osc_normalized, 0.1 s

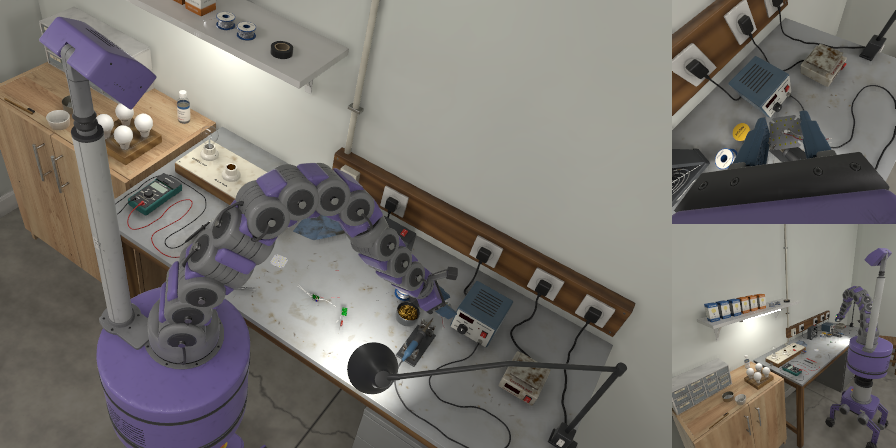R 522 -441 200, 51 -49 -71, -69 -72 0, 44. Base. Camera -549 -634 1474, 62 32 -71, 57 -81 13

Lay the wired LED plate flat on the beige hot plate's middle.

[0.000, 0.000, 0.000, 0.000, 0.000, 0.000, 0.19, 0.043, -0.149, 0.001]
